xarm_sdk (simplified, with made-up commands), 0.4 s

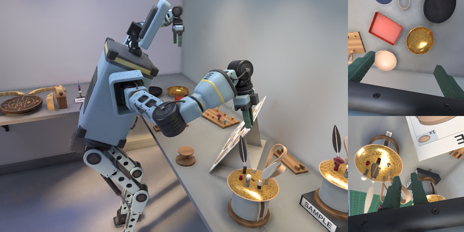R 460 -581 310, 19 -23 -95, 74 67 -1, 19. L 455 437 422, 0 0 -100, 0 100 0, 110. Base. Camera -46 -1366 774, 23 87 -44, 97 -25 1
right.set_servo_cartesian([460.3, -580.8, 309.9, -179.4, 17.5, 132.3])
right.set_gripper_position(149)
left.set_servo_cartesian([455.4, 437.3, 422.2, -179.8, 0.1, -179.9])
left.set_gripper_position(850)
base.move(0.0, 0.0, 0.0)

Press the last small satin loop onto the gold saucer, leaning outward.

right.set_servo_cartesian([502.8, -488.4, 302.8, -179.7, 19.0, 142.4])
left.set_servo_cartesian([455.4, 437.4, 421.3, -179.8, 0.1, -179.9])
